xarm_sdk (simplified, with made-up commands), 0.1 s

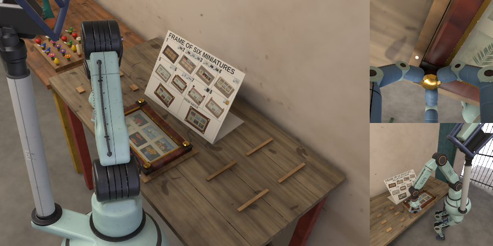R 362 255 38, 0 0 -100, -64 -77 0, 21, tips 0 -19 132, 15 8 132, -16 9 132. Base. Camera -608 -363 1075, 70 20 -69, 29 -96 1
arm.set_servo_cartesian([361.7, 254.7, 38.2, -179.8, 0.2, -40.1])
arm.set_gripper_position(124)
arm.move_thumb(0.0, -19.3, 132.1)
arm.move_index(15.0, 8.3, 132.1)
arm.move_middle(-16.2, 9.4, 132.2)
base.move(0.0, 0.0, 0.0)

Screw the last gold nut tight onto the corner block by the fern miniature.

arm.set_servo_cartesian([361.7, 254.7, 39.1, -179.8, 0.2, -39.1])
arm.set_gripper_position(35)
arm.move_thumb(0.0, -15.6, 130.2)
arm.move_index(9.0, 7.3, 129.1)
arm.move_middle(-11.1, 7.4, 129.2)
base.move(-0.2, 0.1, 0.0)
